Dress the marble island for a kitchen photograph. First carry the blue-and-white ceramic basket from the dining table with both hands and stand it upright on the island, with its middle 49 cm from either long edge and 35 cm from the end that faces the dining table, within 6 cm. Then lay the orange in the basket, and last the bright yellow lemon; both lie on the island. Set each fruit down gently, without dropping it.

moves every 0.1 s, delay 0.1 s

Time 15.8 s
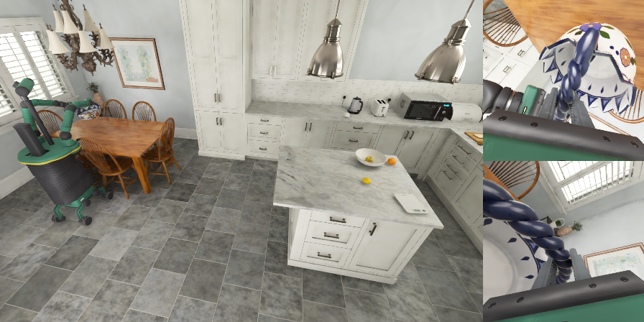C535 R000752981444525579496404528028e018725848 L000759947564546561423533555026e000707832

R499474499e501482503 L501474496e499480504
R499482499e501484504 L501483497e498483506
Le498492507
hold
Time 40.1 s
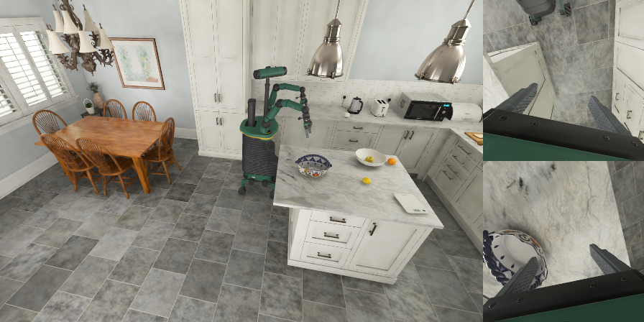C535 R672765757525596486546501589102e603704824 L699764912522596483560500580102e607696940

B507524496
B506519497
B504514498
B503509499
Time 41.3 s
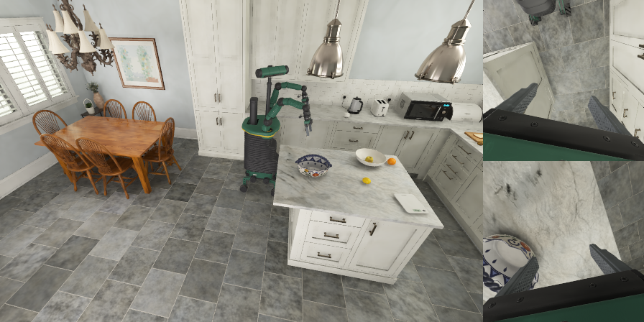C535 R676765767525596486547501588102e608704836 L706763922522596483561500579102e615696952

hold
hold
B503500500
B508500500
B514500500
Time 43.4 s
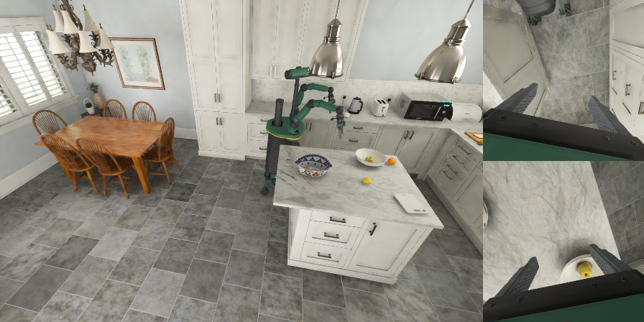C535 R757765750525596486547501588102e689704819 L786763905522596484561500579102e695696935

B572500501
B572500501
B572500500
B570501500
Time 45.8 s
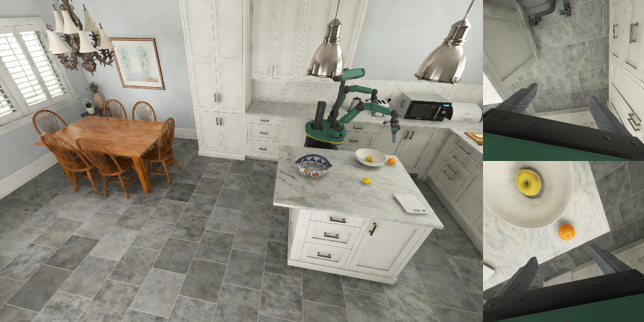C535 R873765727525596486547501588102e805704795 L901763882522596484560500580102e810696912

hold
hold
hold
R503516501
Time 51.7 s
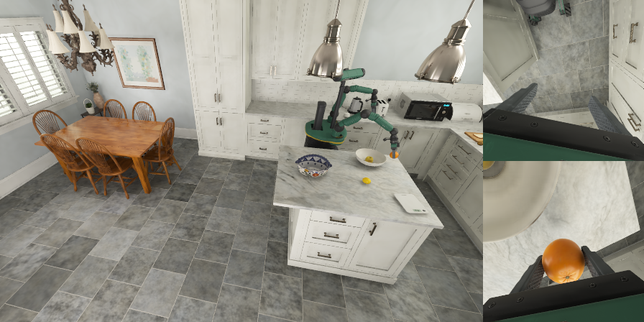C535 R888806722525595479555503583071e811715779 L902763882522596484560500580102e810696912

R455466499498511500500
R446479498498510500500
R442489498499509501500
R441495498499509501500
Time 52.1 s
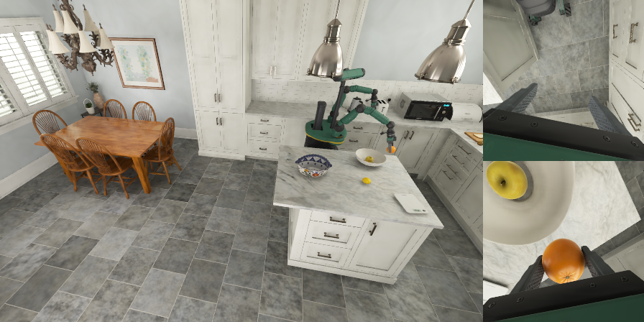C535 R872792721522594473568505573071e799704788 L902763882522596484560500580102e810696912

R441497498499509501500
R441497498499510501500
R441496499499510501500
R440496499498509500500
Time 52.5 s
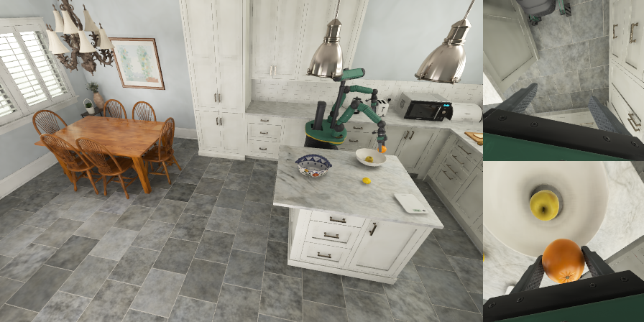C535 R847791720517593469577507564071e788698797 L902763882522596484560500580102e810696912

R440496498498509500500
R441496498499509501500
R441497498499509501500
R441497498498510501500
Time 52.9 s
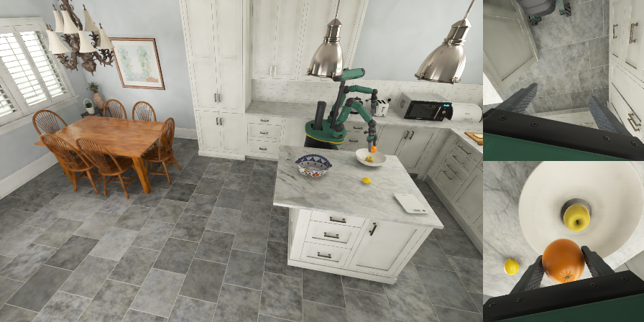C535 R822790719513593464585508553071e779695806 L901763882522596484560500580102e811696912

R441496498498510501500
R441496499499509501500
R441496499499509500500
R441496498498510500500
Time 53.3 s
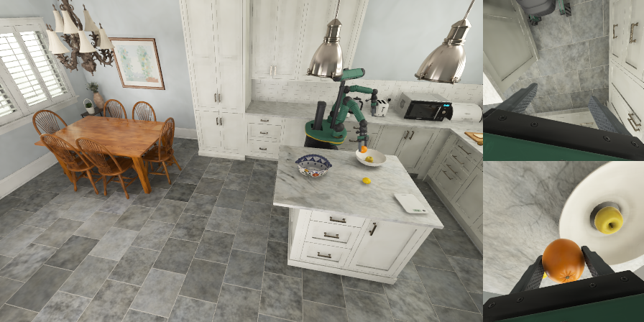C535 R798790718507592461591510541071e774694813 L902763882522596484560500580102e811696912

R441496498498510501500
R441496498498510501500
R441496498498510501500
R441496499498509501500
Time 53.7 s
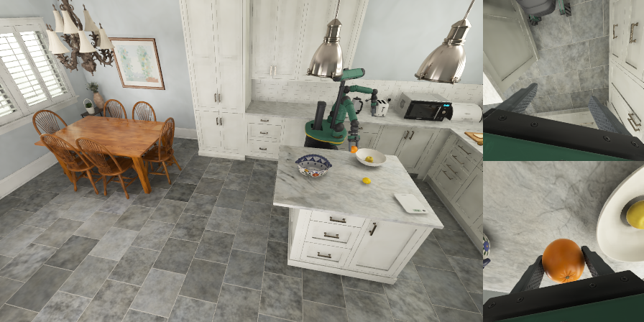C535 R773789716502591458596511527071e771694816 L902763882522596484560500580102e811696912

R441496499498509501500
R440496498498510501500
R440496498498510501500
R441496498498509500500
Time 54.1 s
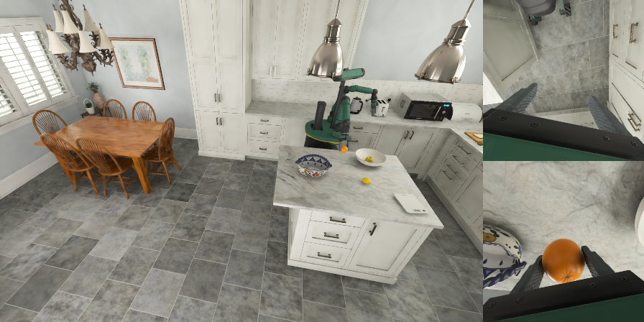C535 R748788715496590456598511514071e770694814 L902763882522596484560500580102e811696912

R441497499498509500500
R441497499498510501500
R441496499498510501500
R441496499498509501500e491506472
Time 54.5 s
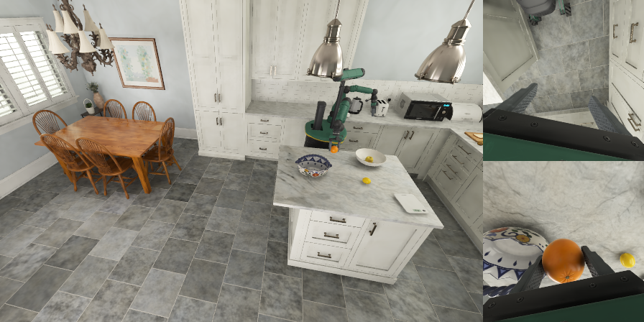C535 R724788714490589455599511500071e769695805 L902763882522596484560500580102e811696912

R441496499498509501500
R441496499498509501500
R442496499498509501500
R442496499498509501500
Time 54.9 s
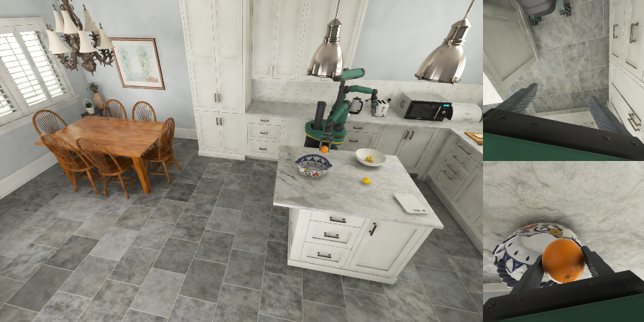C535 R699787713483588455598512487071e764698793 L901763882522596484560500580102e811696912

R444496499498509500500
R461497500498506500500
R484497501
hold
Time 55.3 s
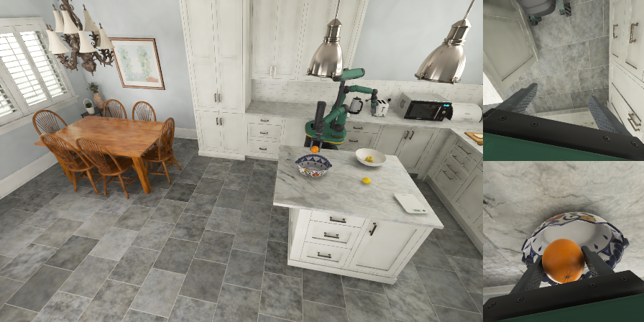C535 R677787713479587455596511475071e756704782 L901763882522596484560500580102e811696912

hold
hold
hold
R493515491502503502500
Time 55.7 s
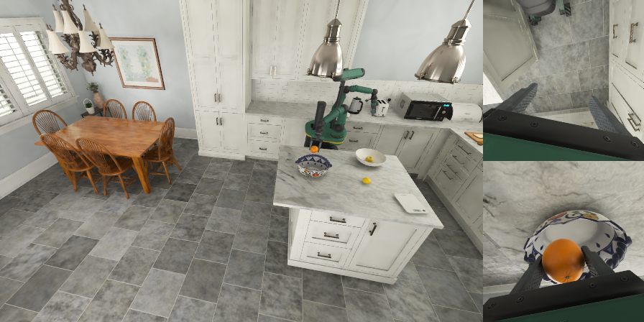C535 R677786713478586455596512475071e756704782 L902763882522596484560500580102e811696912

R487532481504505504500
R485542476503504504500
R485542477502502503500
R485542480
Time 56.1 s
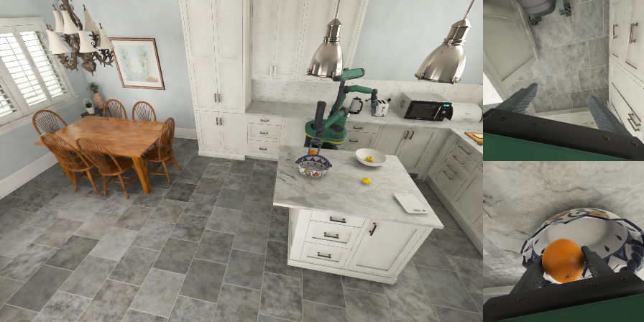C535 R672798706473587460594516471071e753711773 L901763882522596484560500580102e811696912

R486541482
R487537485
R489531487
R492524489
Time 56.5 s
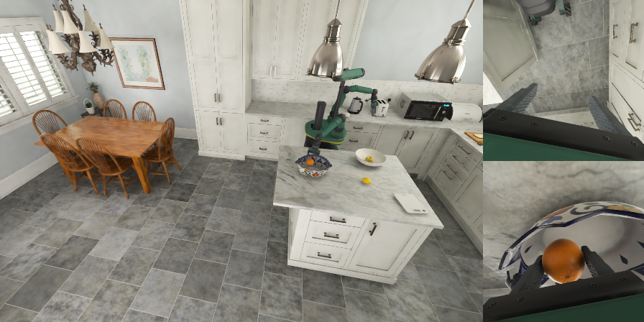C535 R666816698471588461594518471071e745722763 L901763882522596484560500580102e811696912

R493518492
R496512494
R497508497
R498503499
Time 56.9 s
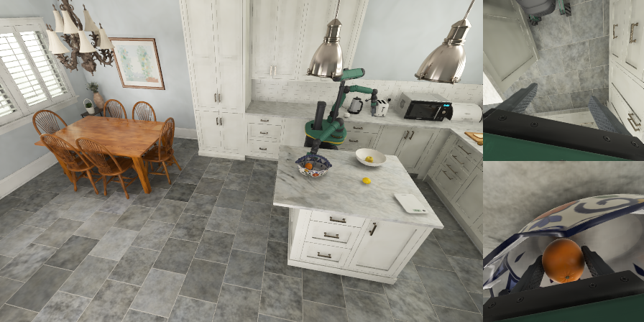C535 R663825693471587461594518471071e741730759 L901763882522596484560500580102e811696912

R499500500499500500518
hold
hold
R501498501
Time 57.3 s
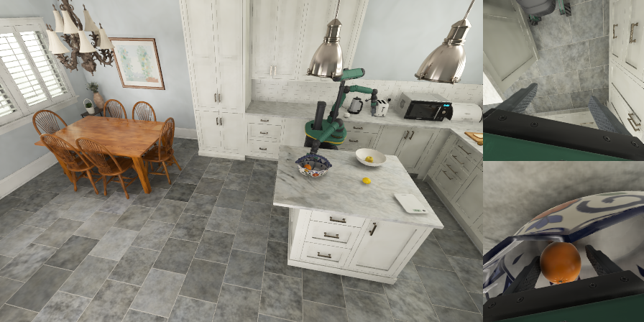C535 R663827693471587460594518470089e740731759 L901763882522596484560500580102e811696912

hold
hold
hold
hold
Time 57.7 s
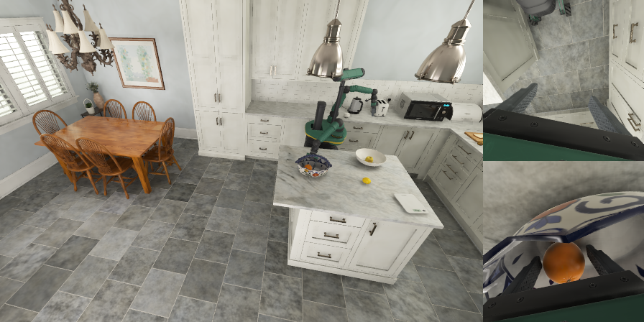C535 R663826693471587460594518470089e740731759 L901763882522596484560500580102e811696912

hold
R504485507
R509470514
R513458520
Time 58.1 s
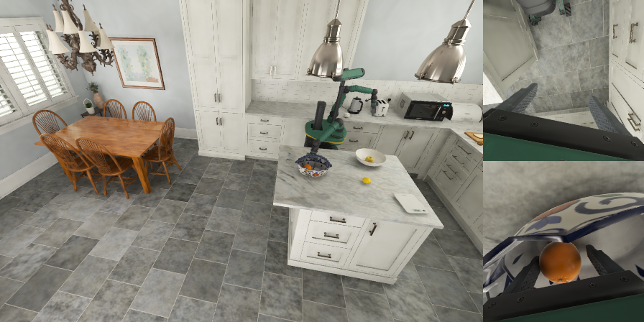C535 R663825694471587460594518470089e741729760 L901763882522596484560500580102e811696912

R515453523501500499500
R516451523
R516451523
R520453520500499499500
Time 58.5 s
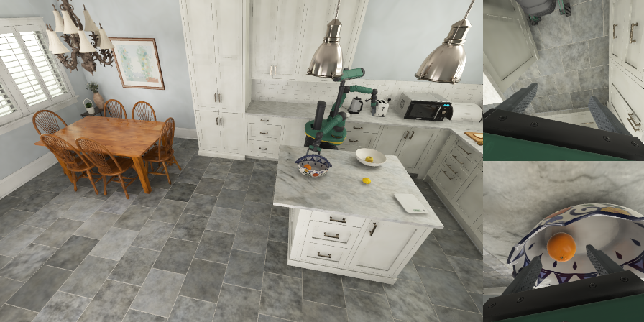C535 R669806702471587460594517471089e749716768 L901763882522596484560500580102e811696912

R526456514500498499500
R537469501501495498500
R546483488501493498500
R550493480501491498500
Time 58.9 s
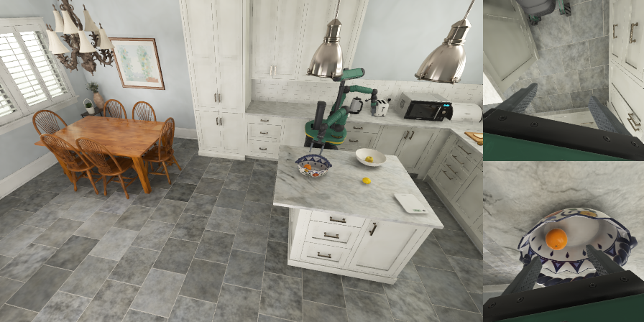C535 R681789707474587459595516474089e759705779 L901763882522596484560500580102e811696912

R551497476501491497500
R551498476501491497500
R551498476500491497500
R551498477500490497500
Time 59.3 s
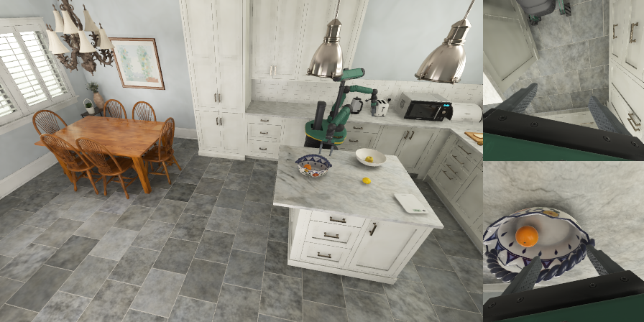C535 R702788697482588457598514486089e765703781 L901763882522596484560500580102e811696912

R551498477500490497497
R550497477500490497500
R550498477499491497500e513503493
R550498477499491497500
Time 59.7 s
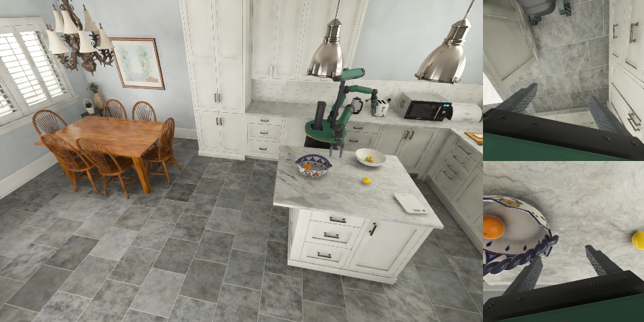C535 R724787687491589455600510501086e770703780 L902763882522596484560500580102e811696912

R551497477500490497500
R550497477500490497500
R550498477500491497500
R550498477499491498500
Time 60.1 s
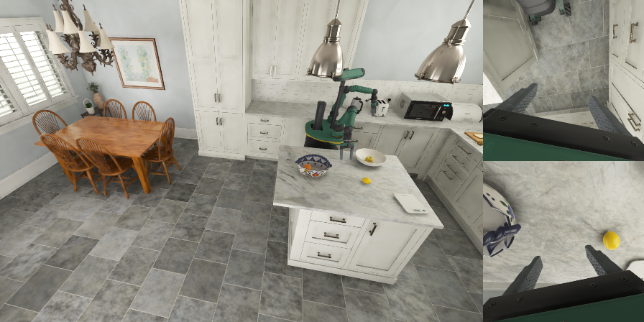C535 R746787676501589455599506514086e775705776 L902763882522596484560500580102e811696912

R550498477499490498497
R550497477499490497500
R550497477500491497500
R550497477500491497500
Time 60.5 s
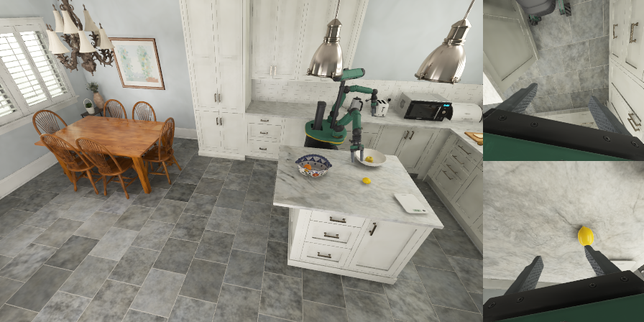C535 R767787666510589456596503528083e780709770 L902763882522596484560500580102e811696912

R546497479499492497500
R529498488499495498500
hold
R500497501
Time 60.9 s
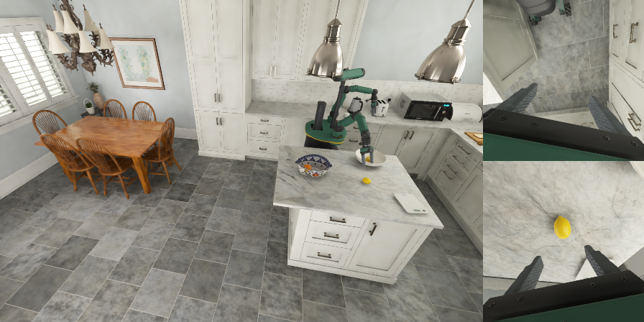C535 R785787657517589457593500538083e783715764 L902763882522596484560500580102e811696912

R498496502
hold
hold
hold
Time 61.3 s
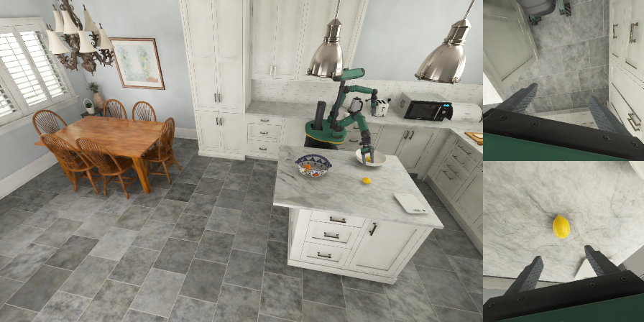C535 R785787657518589457592500538083e783715764 L901763882522596484560500580102e811696912

R498499501
hold
hold
hold
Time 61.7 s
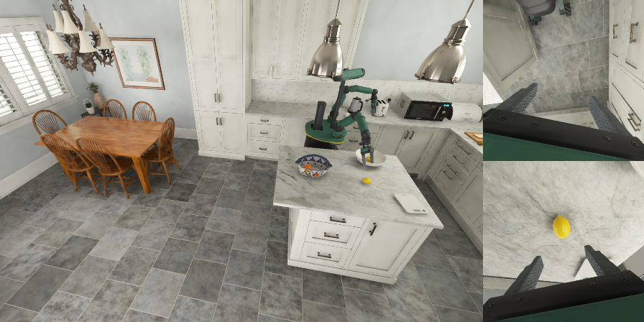C535 R785787657518589457592500538083e783715764 L902763882522596484560500580102e811696912

R501518499500500500497
R502538497
R503548495500500500497
R503547494499501500494
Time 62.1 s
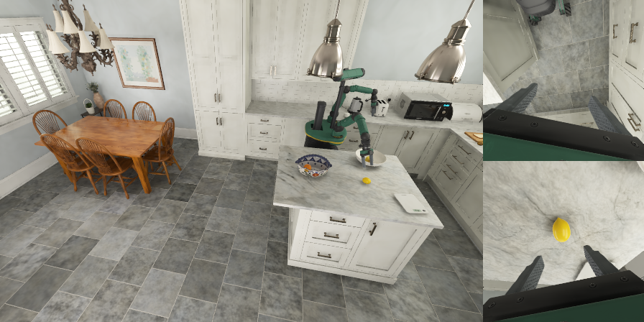C535 R786795657518589457592500538080e783718761 L902763882522596484560500580102e811696912

R503547494
R504545494
R504542491
R505537488
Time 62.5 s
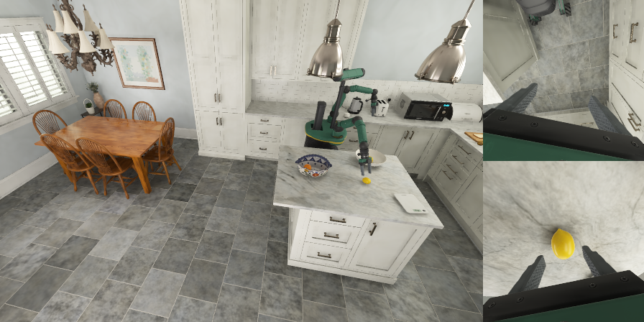C535 R788816653517589457593500537074e784725755 L902763882522596484560500580102e811696912

R504528488
R504520491
R502509496
hold
